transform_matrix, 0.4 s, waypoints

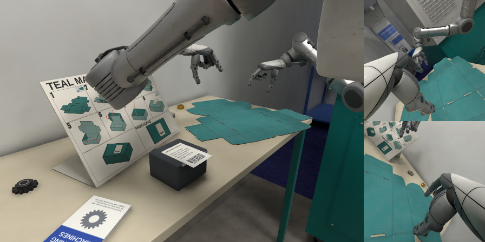R 656 -291 134, 21 26 -94, 50 80 33, 53, tips 11 2 134, 17 96 135, 6 47 80, -11 43 71. L 601 32 223, 2 -37 -93, 0 93 -37, 57, tips 11 -4 134, 16 -109 135, 6 -47 81, -11 -43 72. Base. Camera -145 513 372, 84 -41 -36, -44 -90 -1
right matrix: -0.841 0.498 0.212 0.656 0.540 0.800 0.260 -0.291 -0.040 0.333 -0.942 0.134; gripper: 0.053; thumb: 0.011 0.002 0.134; index: 0.017 0.096 0.135; middle: 0.006 0.047 0.080; ring: -0.011 0.043 0.071
left matrix: -1.000 -0.002 0.024 0.601 -0.011 0.928 -0.372 0.032 -0.021 -0.372 -0.928 0.223; gripper: 0.057; thumb: 0.011 -0.004 0.134; index: 0.016 -0.109 0.135; middle: 0.006 -0.047 0.081; ring: -0.011 -0.043 0.072
base: 0.000 0.000 0.000

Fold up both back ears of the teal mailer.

right matrix: -0.840 0.499 0.214 0.670 0.541 0.800 0.258 -0.304 -0.042 0.333 -0.942 0.120; gripper: 0.045; thumb: 0.012 0.008 0.133; index: 0.016 0.089 0.131; middle: 0.006 0.048 0.080
left matrix: -0.976 -0.181 0.118 0.631 -0.212 0.915 -0.342 0.017 -0.046 -0.359 -0.932 0.174; gripper: 0.049; thumb: 0.012 -0.016 0.132; index: 0.016 -0.103 0.137; ring: -0.011 -0.043 0.071
base: 0.000 0.000 -0.001
